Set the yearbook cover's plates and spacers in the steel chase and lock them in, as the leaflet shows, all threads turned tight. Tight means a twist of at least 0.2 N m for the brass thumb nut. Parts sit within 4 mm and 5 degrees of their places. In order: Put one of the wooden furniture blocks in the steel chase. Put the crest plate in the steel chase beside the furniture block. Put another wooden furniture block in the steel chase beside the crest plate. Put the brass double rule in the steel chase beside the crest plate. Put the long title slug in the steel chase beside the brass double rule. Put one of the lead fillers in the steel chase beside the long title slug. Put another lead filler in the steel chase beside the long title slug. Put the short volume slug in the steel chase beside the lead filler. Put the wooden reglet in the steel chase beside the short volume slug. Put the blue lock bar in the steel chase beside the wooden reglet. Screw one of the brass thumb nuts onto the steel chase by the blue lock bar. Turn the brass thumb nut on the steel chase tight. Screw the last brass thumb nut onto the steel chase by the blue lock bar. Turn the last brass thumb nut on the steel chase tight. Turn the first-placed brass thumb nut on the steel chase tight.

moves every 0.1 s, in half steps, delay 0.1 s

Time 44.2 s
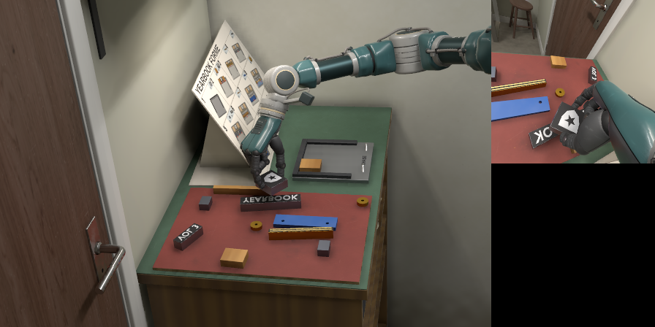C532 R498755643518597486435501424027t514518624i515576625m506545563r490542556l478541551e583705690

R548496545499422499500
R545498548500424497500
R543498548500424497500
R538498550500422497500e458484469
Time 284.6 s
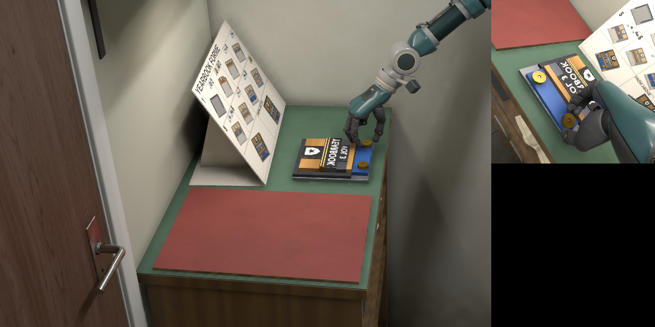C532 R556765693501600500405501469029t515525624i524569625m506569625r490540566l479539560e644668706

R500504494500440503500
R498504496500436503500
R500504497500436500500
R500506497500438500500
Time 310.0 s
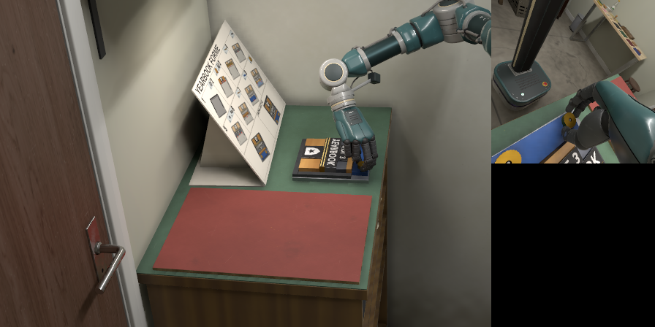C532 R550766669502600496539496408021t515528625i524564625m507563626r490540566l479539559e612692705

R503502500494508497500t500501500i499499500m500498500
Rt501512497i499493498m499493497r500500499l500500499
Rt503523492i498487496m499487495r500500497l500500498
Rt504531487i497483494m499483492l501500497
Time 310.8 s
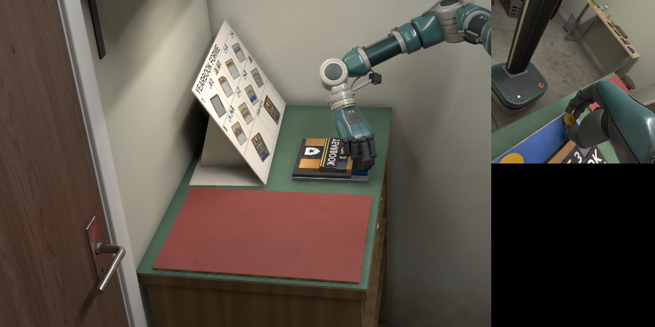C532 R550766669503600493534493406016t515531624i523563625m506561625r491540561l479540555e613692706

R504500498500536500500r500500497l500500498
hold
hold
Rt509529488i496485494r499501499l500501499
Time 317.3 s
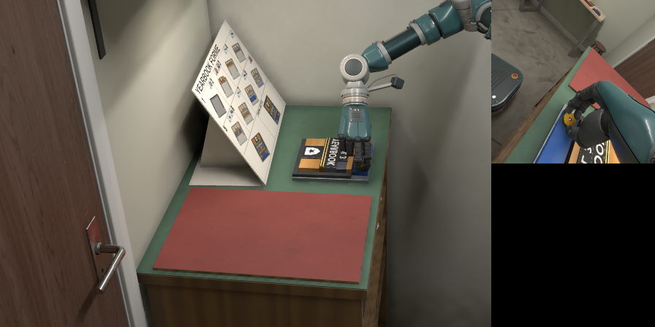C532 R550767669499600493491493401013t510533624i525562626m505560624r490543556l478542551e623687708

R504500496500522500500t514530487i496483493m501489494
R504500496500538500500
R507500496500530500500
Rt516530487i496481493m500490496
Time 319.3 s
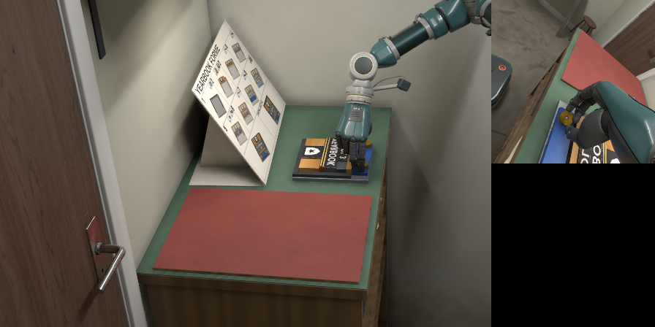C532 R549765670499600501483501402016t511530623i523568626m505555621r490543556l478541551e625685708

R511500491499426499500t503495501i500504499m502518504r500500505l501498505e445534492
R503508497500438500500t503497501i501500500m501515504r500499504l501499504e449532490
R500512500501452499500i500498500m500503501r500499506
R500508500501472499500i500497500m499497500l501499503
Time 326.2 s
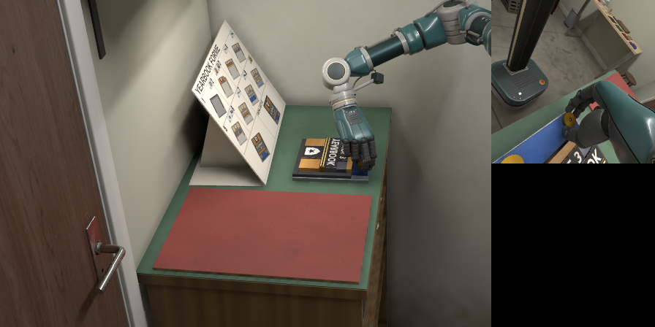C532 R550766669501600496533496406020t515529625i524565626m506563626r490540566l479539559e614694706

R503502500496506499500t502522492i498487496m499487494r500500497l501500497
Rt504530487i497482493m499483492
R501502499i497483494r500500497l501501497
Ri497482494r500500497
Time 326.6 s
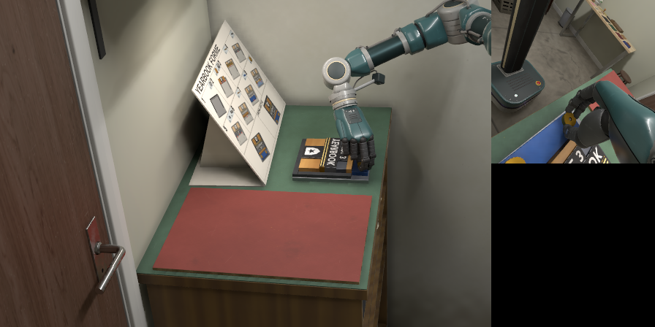C532 R550767669502600493529493405016t514532624i523564625m506562625r491540563l479539556e614694706

R503502497500504500500l500500498
R503502497500522500500m499484493r500500497l500500498
R504500498500536500500
R503500497499528501500r499500497l500501498
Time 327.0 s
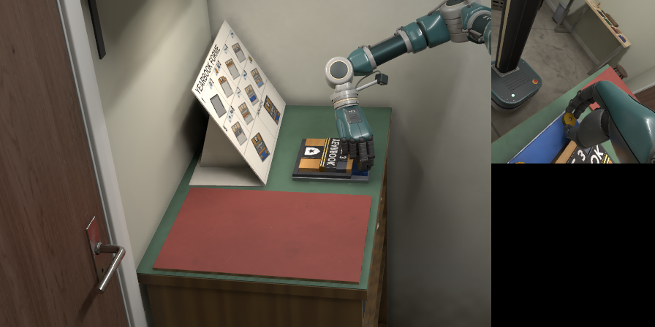C532 R550767669501600493516493402015t512532623i523563626m505562625r491540560l479540554e618691706

hold
Rt509529488i498484494r500501498l500501498
R500500497500502500500
hold
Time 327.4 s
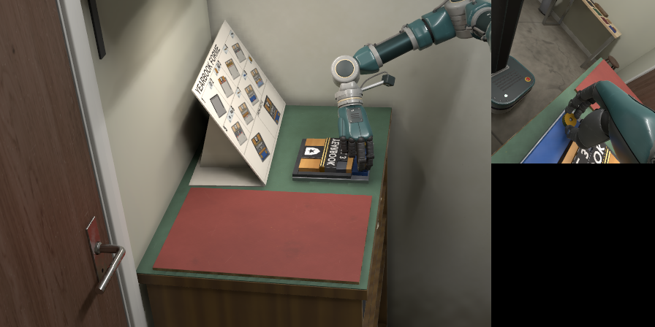C532 R550767669501600493511493401015t511532623i524562625m505562625r490541557l479541551e619691707

Rt510529488r499501499l500501499
R501500499500504500500
R501500499500522500500
R503500497500536500500t510529488r500502499
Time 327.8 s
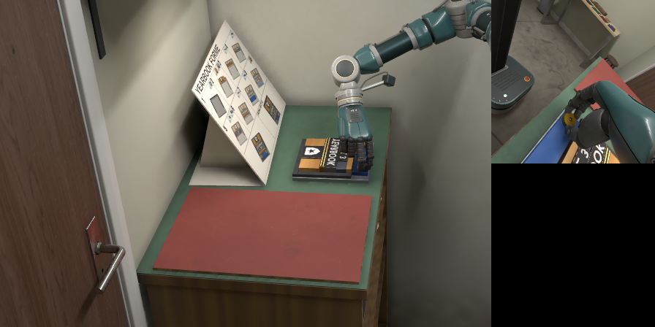C532 R550767669500600493504493400015t511532623i525562625m505562625r490541556l478542551e620689707

R503500497500528500500
R503500497500512500500t512529488
hold
hold
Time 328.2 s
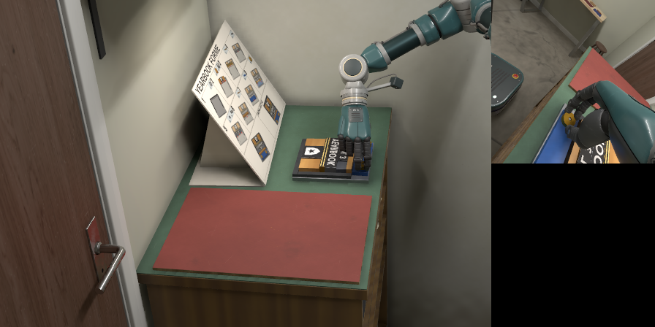C532 R550767669499600493492493401013t511532623i525562625m505560625r490543556l478542551e623687707

R504500498500522500500t513529488i496483494m501487494
R506500497500540500500
R506500497500530500500
R506500497500512500500t515529488i496483493
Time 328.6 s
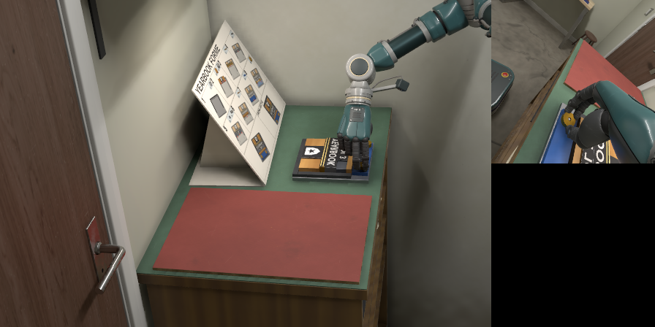C532 R550767669498600493475493404013t509533623i525562626m506560625r490543556l478542551e626683708

hold
Rt517529487
R504500498500504500500
R506500497500522500500t518530487i495482493
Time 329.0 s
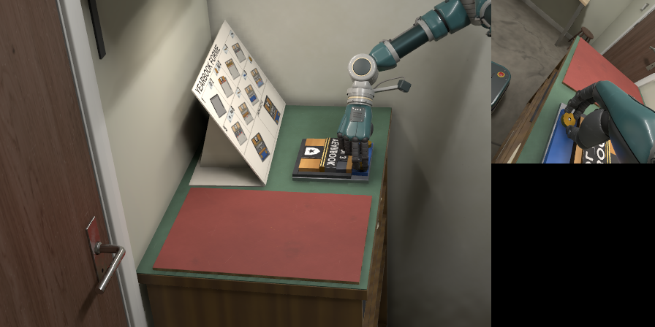C532 R550767669498600493473493404013t509533623i525562625m506560625r490543556l478542551e627683708

R506500497500538500500
R506500497500530500500t520530487m499487493
R508500497499514499500
Rm499491495
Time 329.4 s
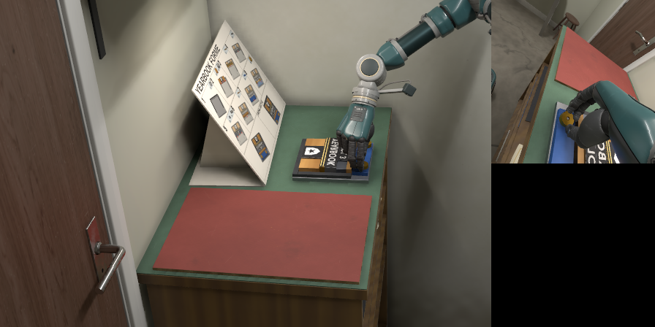C532 R549767670496600494456493411009t512534623i522564626m505553622r490543556l478542551e630679708

Rt517528487i498479491m500498499
R511500491501500499500t513520492i499483494m500499500
R511500488504498496500t505507498i500494498m501500500
R511498488507496496500t500499500i499500500m500501500
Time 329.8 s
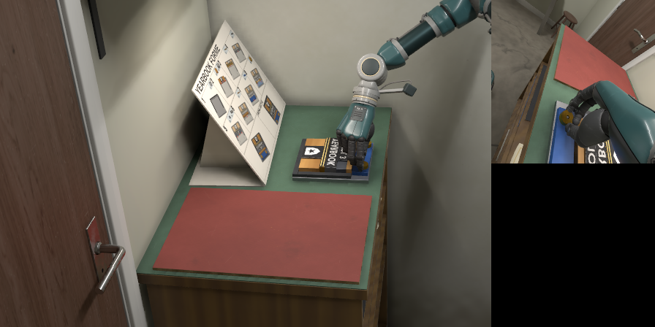C532 R549767670496600495455494411007t511535623i523565626m505549620r490543556l478542551e630679708

R510494490508490494500t500499500i499501500m500502500
R510490490508480494500t501498500i499501500m500503501
R510488490507458496500t501498500i500501500m500504501
R510488490503436497500t501494500i500504499m500510501r500499501l500499501
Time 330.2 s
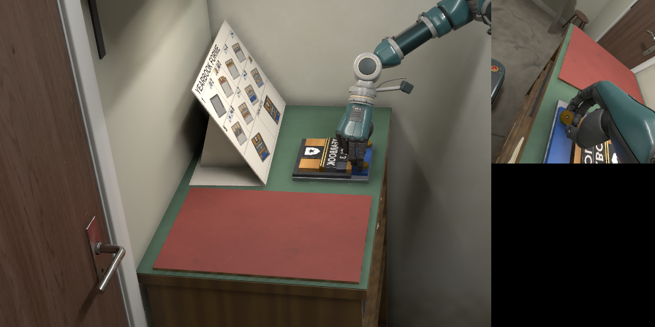C532 R549766670499600501470501405013t512532623i522569626m505550620r490543556l478542551e627682708

R510492490500424497500t502493501i501504499m501517504r500499502e450544494
R504498496500424500500i501502499m501518505r500498506l501498505e443544490
R497506500500436500500t502497501i501498500m501511504r500499504l501499504
R499514499500452500500l501499506
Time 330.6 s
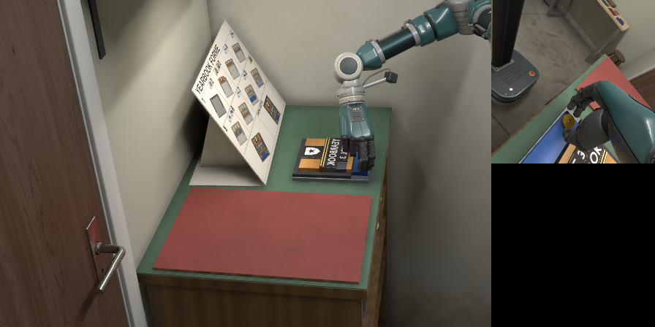C532 R551766669499600501522501402030t514525624i523571625m506569625r490541561l479540555e618691706

R500508497500474500500t501500500m500500501r500498503
Rt501500500m500499500r500498503l500499503
R501498499501498499500r500499503
Rl500500501
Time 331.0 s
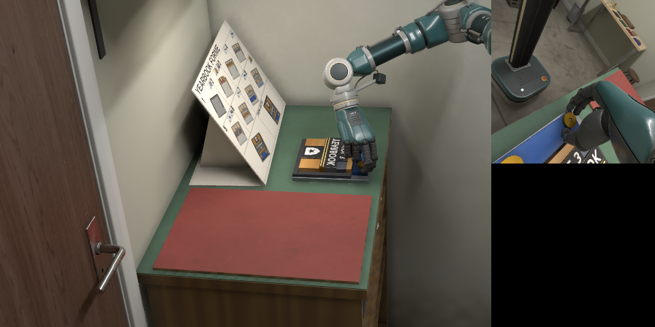C532 R550767669500600501533501406030t515525624i523569626m506569625r490539564l478539559e615693706

Rr500501502
Rt500503500i500497500m500497500
R501498499494502500500t500505500i500494500m500495500
R500498500490504499500t500505500m500495500
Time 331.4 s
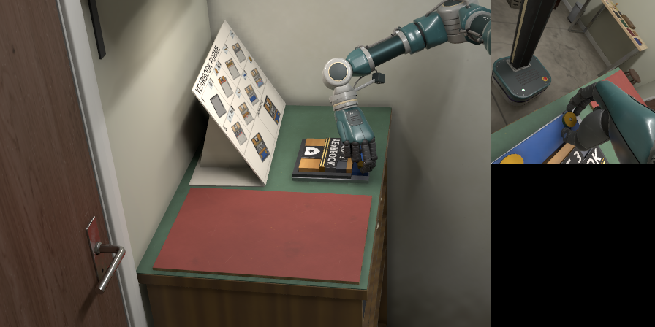C532 R550767669500600499533499406024t515527624i523566626m506566625r490540566l478539559e614693706

R500500500493504499500t500504500i500494500m500495500
R501500499496504499500t500504500i500499500m500495500
R501502499496506499500t500505500i500499499m500500499
R501502501494506497500t501507498i499494498m500497498
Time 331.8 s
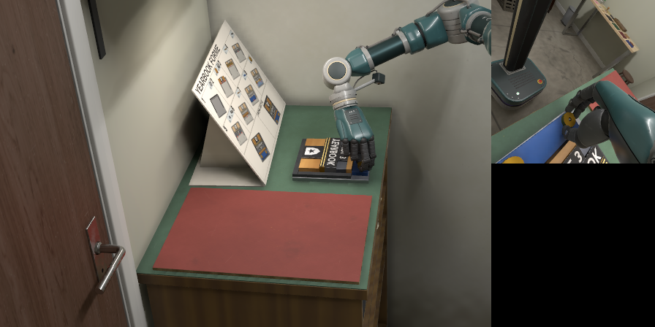C532 R550766669501600495529495405019t515530625i524566626m506563626r490540566l478539559e615693706

R503502500496504499500t502517494i498487496m500491496r500501498l501500498
R503502497t503527489i497481494m499485494r500500497
Rt503528488i497481493m499485493r500500497l501500497
Rt504528488r500500497
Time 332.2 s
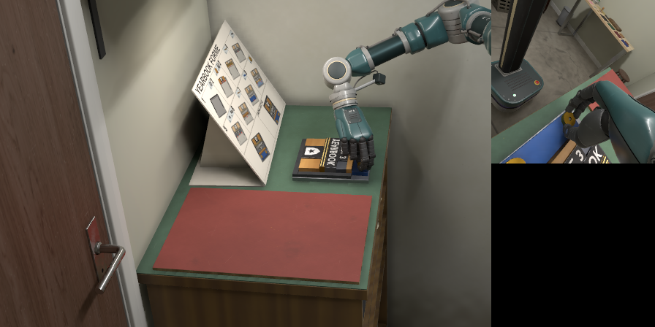C532 R550767669501600493528493404015t515532624i524564626m506561625r490540563l479539557e615693706

R503502497500504500500i497481494m500487494r500500497l500500498
R503502497500522500500r500500497l500500498
R504500498499538499500
R504500498499528499500r500501497l500501498
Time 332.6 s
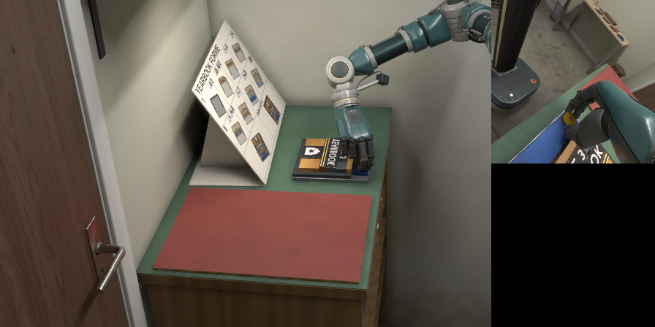C532 R550767669501600493513493401015t512532624i524563626m506562625r490540560l479539555e618691707

R501500499500512500500
Rt509528488i498483493m499485493l500501498
Rr499501498l500501498
R501500499500504500500
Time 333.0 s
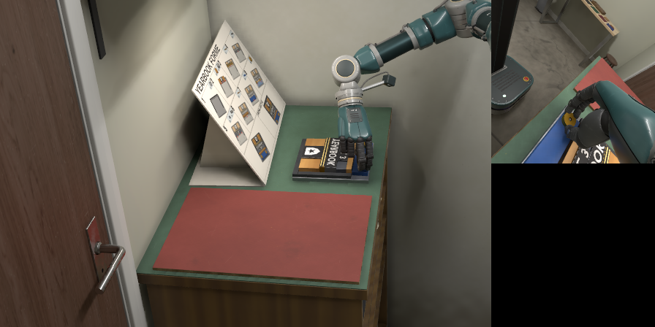C532 R550767669501600492508492401015t512532623i525562626m507562625r490541557l478541552e619690707

R503500497500520500500
R503500497500536500500t510529488i496484494r500502499l500501499
R504500498500530500500
hold
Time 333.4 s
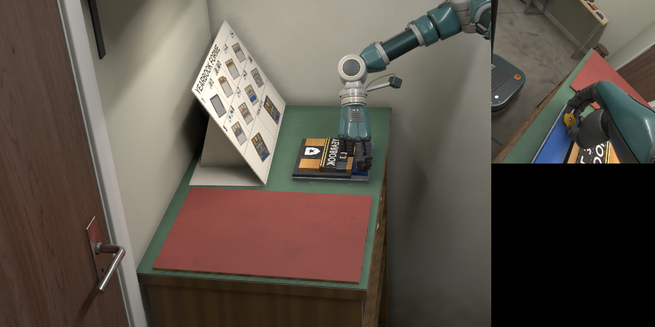C532 R550767669499600493491493401014t509532623i525561625m507563625r490543556l478542551e623687708

Rt514529488
hold
R501500499500504500500
R501500499500522500500t516529488m499484493
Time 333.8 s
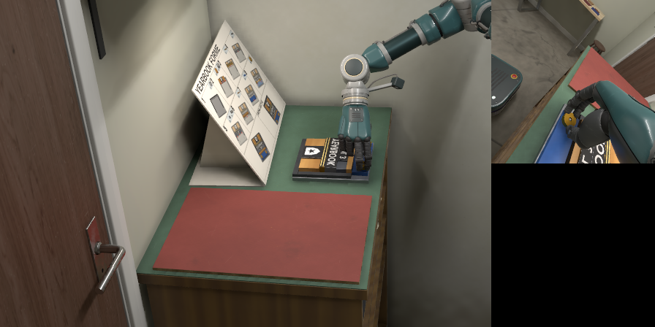C532 R550767669499600492489492401014t509533623i525561625m507563625r490543556l478542551e623686708

R503500497501538501500
R506500497500530500500t516529487i495484494
R506500497i495482493m499487494
R506500497500504500500
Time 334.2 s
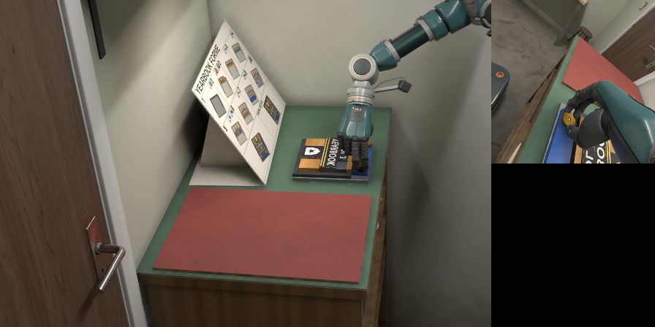C532 R550767669498600493472492404013t510533623i525562626m507560625r490543556l478542551e627683708

Rt518529488
hold
R504500496500504500500t519529487i495481493
R506500497500522500500
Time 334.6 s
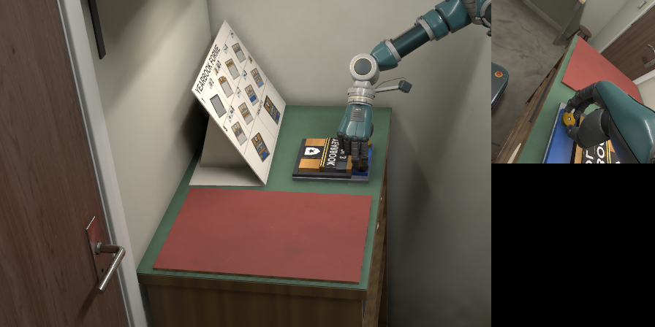C532 R550767669497600493471493405013t510533623i526562626m506560625r490543556l478542551e627682708

R507500496500538500500
R507500496500530500500t520529487i494480492m499489494
R507500496499514499500
hold
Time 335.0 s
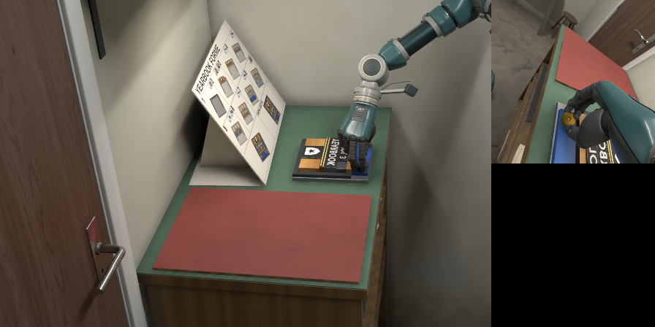C532 R550767669496600494454492412012t511533623i523564626m506558623r490543556l478542551e630679708

R508500494m500492496
Rt513522491i499484494m500497499
R512500490503498497500t504507498i500494498m500503502
R511498488508496494500t499499500i500499500m500506503
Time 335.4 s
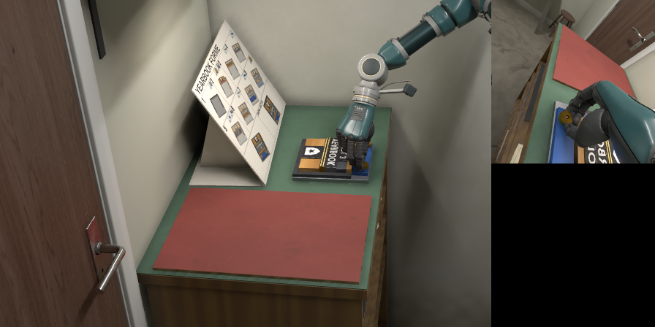C532 R549767670496600495453493412009t513534623i523565626m505551620r490543556l478542551e630679708

R511494488510490493500t499498500i499500500
R509492487508478494500t500497500i499500500m500507503
R510492490504452496500t500497500i499501499m500508502
R510492490501430496500t501494500i500503499m501512503r500499501l500499501
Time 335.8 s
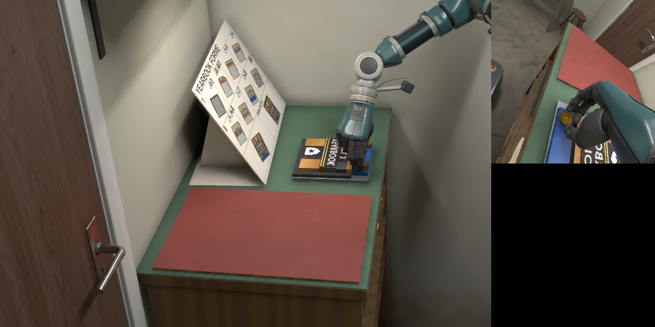C532 R549766670499600501469500405015t512531623i522569627m505553621r490543556l478542551e627682708

R508494488500420497500t502494501i501502499m501517504r500499502l501497503
R508500491500420500500i501501499m502518504r500498506l500499504
R500508497500432500500i501499500m502516504r500499504l501498504e447540489
R499512499501448499500t501499500m501502501r500499507l501499505
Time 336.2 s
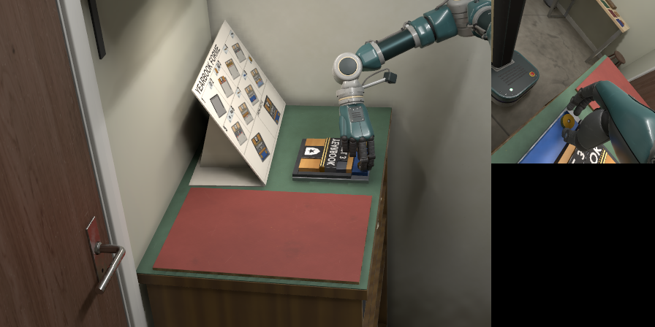C532 R551766669499600500523500403032t514525624i523571625m507574625r490541560l478540555e617691706

R499506499501470499500t501500500m500496500r500499505
Ri500499500r500499503l500500503
Rr500500502
Rm500499500r500500501
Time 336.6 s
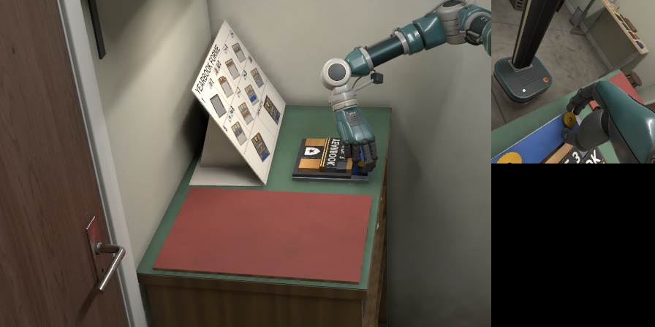C532 R550767669500600500536500407029t515525624i524569626m507570625r490540565l478539559e614694705

Rt500502500i500496500m500497500
R503498500496502499500t500504500i500494500m500495500
R503498500491502497500t500504500i500494500m500494500
R503500500493504499500t500504500i500493500m500494500
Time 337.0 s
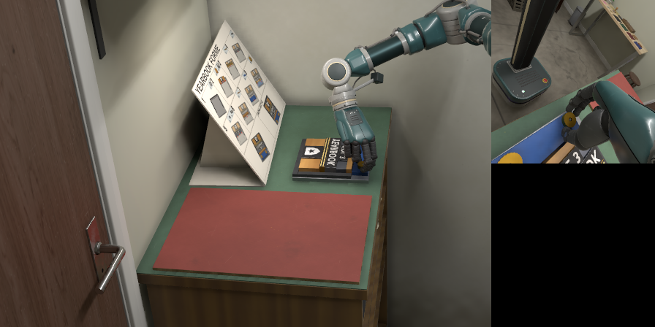C532 R550766669501600497535497406022t515528624i524564626m507565626r490540566l478539559e614694705

R501500499497504500500t500504500i500499499m500499499
R501500501496506499500t501505498i499495498m499496498
R501502501494508497500t502516495i498490497m499491496r500500498l501501498
R501500499496506499500t503526490i497484495m499485494r500500497
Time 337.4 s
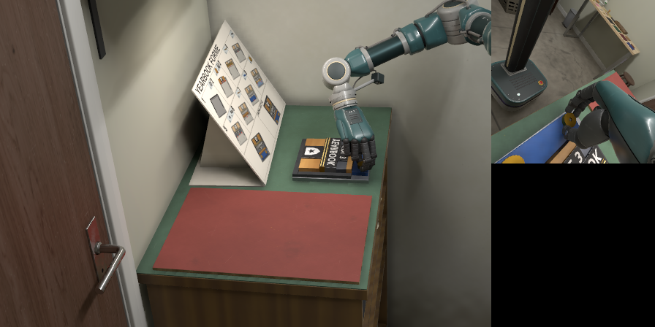C532 R550767669502600494531493405018t515531624i524563626m506564625r490540565l479539559e614694706

R501500499t504528489i497482494m499485493r500500497l501500497
Rm499485494r500500497l500500498
Rr500500497l500500498
R501500499500504500500r500500497l500501498
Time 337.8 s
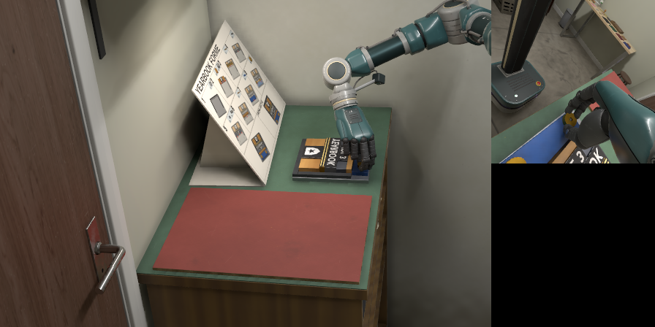C532 R550767669502600493530493405015t514532623i524562626m505562625r490540561l479540556e615694706

R501500499500520500500r500500497l501501498
R503500497500536500500
R503500497500530500500i497483493r500501497l500501498
hold
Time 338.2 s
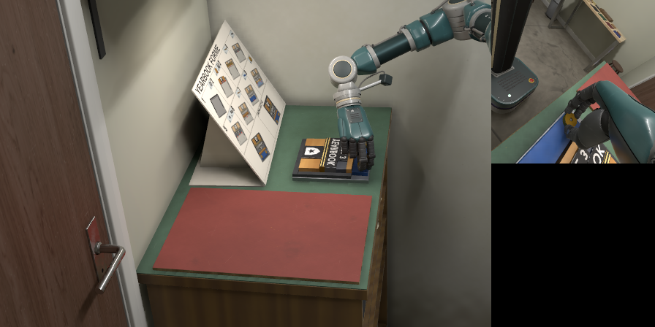C532 R551767669501600493512493401015t511532623i525561625m505562625r490541558l479541553e619691707

hold
R500500497500522500500t509527489m501485493r499501499l500501499
R500500497499540501500
R501500499499530501500
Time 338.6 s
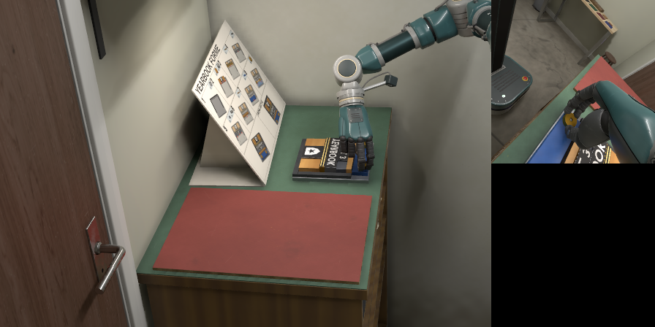C532 R551767669500600492498492400015t510532623i526561625m507563625r490542557l478542551e622688707

R501500499500512500500t511528489r500502499
hold
hold
R501500499500522500500t513528489i495484494
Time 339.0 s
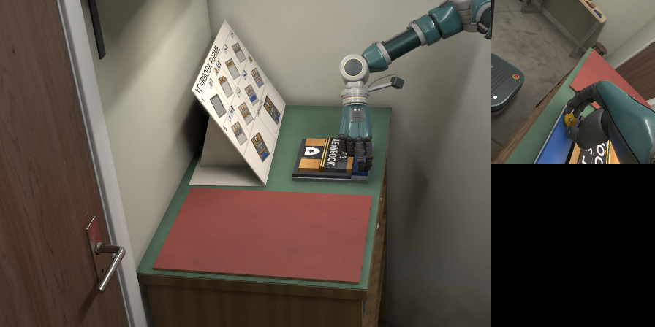C532 R551767669499600492493492401015t510532623i525561625m507563625r490543556l478542551e623687707

R501500499500540500500
R501500499500530500500t514528489
hold
Rt517528488
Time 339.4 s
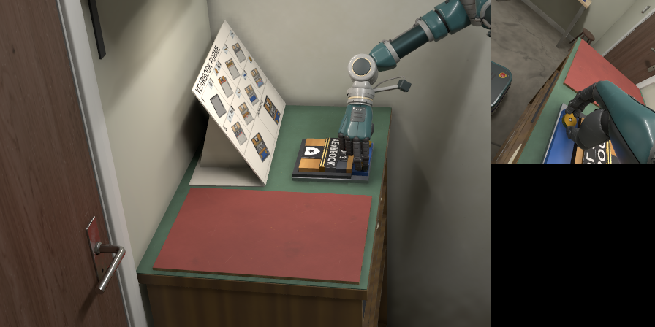C532 R551767669498600493475492404015t509532623i523561625m508563625r490543556l478542551e626683708

hold
Rt514522492i498487495m498488494
Rt505508499i499495499m499496499
Rt500499500i500501500m500501500
R504486498t500499500m501501500
R504468498t500498500i499501500m501501500
R504446496501502501500t501498500i499501500m500501500
